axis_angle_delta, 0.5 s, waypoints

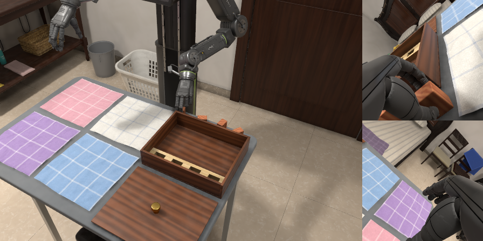R 532 -44 333, 0 0 -100, 100 0 0, 81, tips 13 -10 103, 18 89 104, 3 90 105, -11 90 102, -24 88 86. L 360 287 45, 24 9 -97, -91 -32 -26, 35, tips 13 -16 105, 20 -63 105, 5 -63 105, -8 -34 56, -18 -33 50. Base. Camera 1212 767 848, -65 -37 -66, -49 87 0

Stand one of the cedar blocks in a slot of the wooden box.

left position: 0.0 0.0 0.0; gripper: 2.0; thumb: 0.0 -0.8 0.0; index: 0.0 0.7 0.0; middle: 0.0 0.8 0.0; ring: -0.1 -0.1 -0.1; little: 0.0 0.0 0.0
base: 0.0 0.0 0.0
